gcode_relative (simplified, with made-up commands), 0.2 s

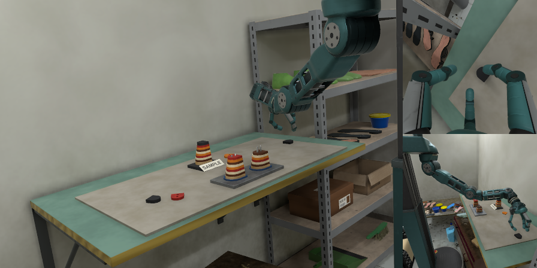R 599 -395 86, 3 -50 -87, -3 86 -50, 59, tips 0 -38 152, 33 19 152, -33 19 152. Base. Camera -428 905 409, 77 -61 -20, -64 -76 -11

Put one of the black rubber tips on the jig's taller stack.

G91 G1 X-0.3 Y0.8 Z-18.7 A0.0 B0.0 C0.0 S59.3
